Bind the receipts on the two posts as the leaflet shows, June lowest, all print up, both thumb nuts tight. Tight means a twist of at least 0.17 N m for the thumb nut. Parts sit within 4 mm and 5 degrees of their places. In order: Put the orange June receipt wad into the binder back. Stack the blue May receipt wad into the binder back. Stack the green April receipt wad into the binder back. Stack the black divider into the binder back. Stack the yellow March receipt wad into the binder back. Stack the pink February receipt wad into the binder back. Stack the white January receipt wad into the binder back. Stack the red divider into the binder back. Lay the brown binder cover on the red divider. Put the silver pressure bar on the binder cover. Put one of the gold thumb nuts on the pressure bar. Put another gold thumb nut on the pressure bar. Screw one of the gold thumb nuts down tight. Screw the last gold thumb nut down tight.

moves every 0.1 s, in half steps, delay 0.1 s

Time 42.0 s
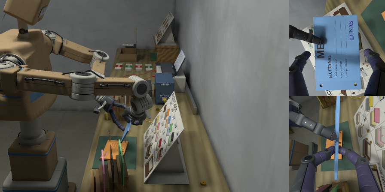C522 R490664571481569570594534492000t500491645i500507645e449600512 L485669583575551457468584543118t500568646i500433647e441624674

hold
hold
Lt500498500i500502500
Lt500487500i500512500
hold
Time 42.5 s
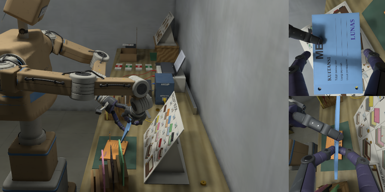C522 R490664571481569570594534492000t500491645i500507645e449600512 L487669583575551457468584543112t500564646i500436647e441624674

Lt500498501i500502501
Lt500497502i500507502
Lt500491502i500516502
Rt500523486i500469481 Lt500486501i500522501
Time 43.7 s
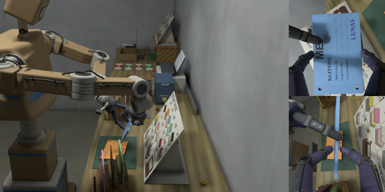C522 R490664571481569570594534492016t500483645i500516646e449600512 L487669583575551457468584543099t500559646i500443647e441624674

R493496500
R495492496
R499478484
R502466467499500496500 L496498501
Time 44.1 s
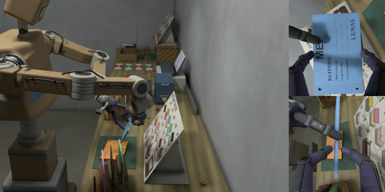C522 R491662569481569570594534492017t500483646i500516646e449599511 L487669583575551457468584543099t500559646i500443647e441624674

R494474444492498484500 L489504502497500507500
R483490425486496473500e472498391 L485510506494500516500e491518511
R477500416485496467500 L480518506492502527500e485526513
R477502416484498465500 L477524508492502534500e483528511
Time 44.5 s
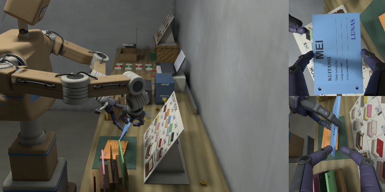C522 R490660557490576565598520492017t500483646i500516646e446598498 L485671583570555455461583541099t500559646i500443647e440626675

R478504421484496465500 L475526510491500537500e488522503
R477508419484496465500 L475526512493498539500e495512496
R477508419484496465500 L476524511493494539500e500504490
R479506422484496465500 L480520509495492539500
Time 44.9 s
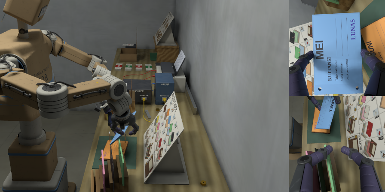C522 R486662537512583554599490493017t500483646i500516646e430599472 L479679585552571452437570535099t500559646i500443647e437631676

R479508420484496465500 L480518506497492538500
R479508422485496467500 L481518508499492537500
R483504439488498475500 L481516508499490537500
R488502457490498482500 L484516508499488537500
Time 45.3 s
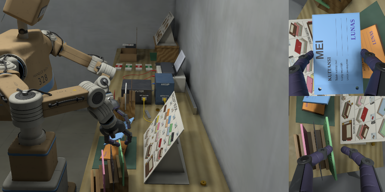C522 R483664522529584546595469497017t500483646i500516646e418600462 L475683586536581453421553530099t500559646i500443647e438630673

R493500478493498490500 L486516507500488539500
L486514507501486538500
R497498502500500500500 L485514506500486536500
L485514506500486536500e512480475
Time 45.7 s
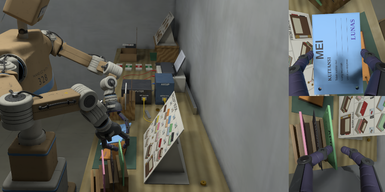C522 R482664517534584543593463499017t500483646i500516646e412600458 L471688587514588456405525520099t500559646i500443647e440629667

L485514506502486535500e515472475
L487516506502486532500e513472477
L489528505501490523500e505486479
L494536506500494514500e499500484
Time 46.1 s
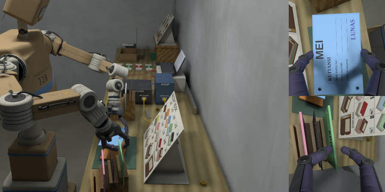C522 R482664517534583543593463499017t500483646i500516646e412600458 L469691588499590457401504511099t500559646i500443647e442625664

L496526505
hold
hold
hold
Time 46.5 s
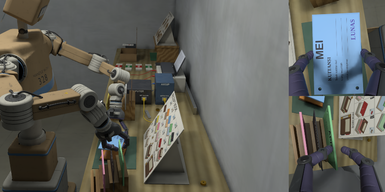C522 R482664517534583543593463499017t500483646i500516646e412600458 L469696588496590457400500510099t500559646i500443647e442625662

hold
R499496503
R502496503
hold
hold
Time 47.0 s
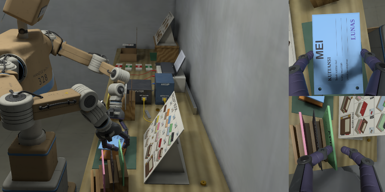C522 R482664517534583543593463499017t500483646i500516646e413600458 L469696588496590457400500510099t500559646i500443647e442625662

hold
R499510503 L498498523500502500500
R499524503 L502502542
R501532504 L504502541
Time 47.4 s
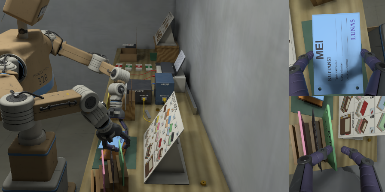C522 R483666518534584544593463499017t500483646i500516646e413600458 L469696591496590457401500510099t500559646i500443647e442625663

R499532503 L501502523
R498530501 L498504511
R496526501 L498506504
R496514501 L497506502
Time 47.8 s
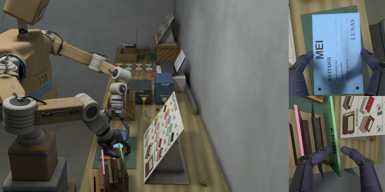C522 R483674518534584544593463499017t500483646i500516646e414604459 L470698596495590457401500511099t500559646i500443647e441626667

R497502502 L496508501
L497510502
L498510501
hold
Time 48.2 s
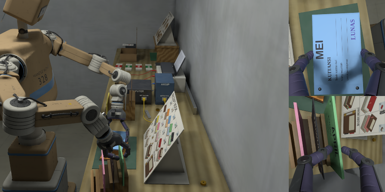C522 R483675518534583543593463499017t500483646i500516646e413605459 L470700596495590457401500511099t500559646i500443647e441627667

hold
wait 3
L498496504
hold
hold
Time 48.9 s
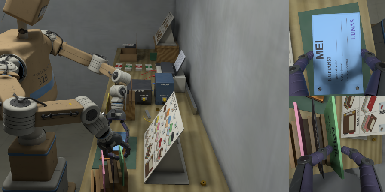C522 R483675518534583543593463499017t500483646i500516646e413604459 L470701595495590457401500511099t500559646i500443647e440627667

hold
Rt500506500i500496500 L497520502
L497542502
Rt500506500i500495500 L497550502
Rt500506500i500495500 L497544502
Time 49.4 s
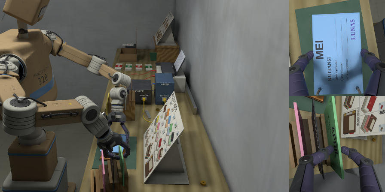C522 R483675518534583543593463499011t500487646i500514646e413604459 L470705596495590457401500511099t500559646i500443647e440629666

Rt500506500i500495500 L497526502
Rt500502499i500499499
Rt500512494i500482491
Rt500522486i500466478
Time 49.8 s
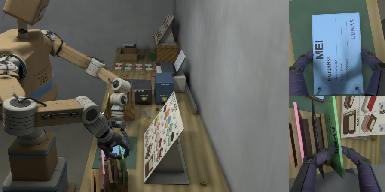C522 R483675518534583543593463499005t500491647i500512647e413604459 L470712596495590457401500511099t500559646i500443647e438632664

R499496503t500530479i500457468 Lt500489501i500515501
R501490502499498506500t500529481i500459470 L497498502t500496501i500505501
R501484502497494514500i500459470 L497496502t500501500i500499500
R502480503495488525500t500527483 L497476502t500503500i500497500
